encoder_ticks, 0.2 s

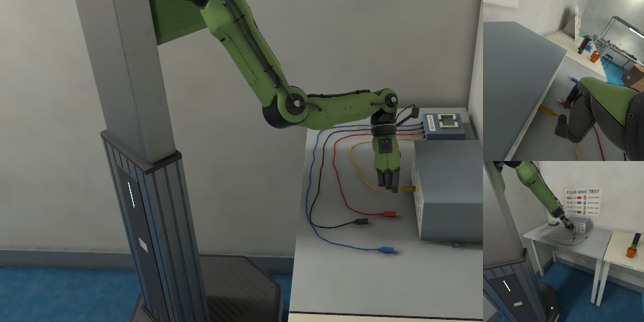R joints 4 33 73 -99 132, 338 -515 49, 8 -11 -99, -75 -66 1, 7, tips 18 31 107, 18 63 107, 7 43 73, -10 40 66. Torso joints 853. Base. Camera -705 -1388 1061, 46 69 -56, 79 -60 -9
2097,2420,2878,919,3550,7,18,31,107,18,63,107,7,43,73,-10,40,66,853,0,0,2048

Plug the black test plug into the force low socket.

2029,2433,2946,902,3549,7,18,31,107,18,62,107,7,43,74,-10,40,66,853,0,0,2048
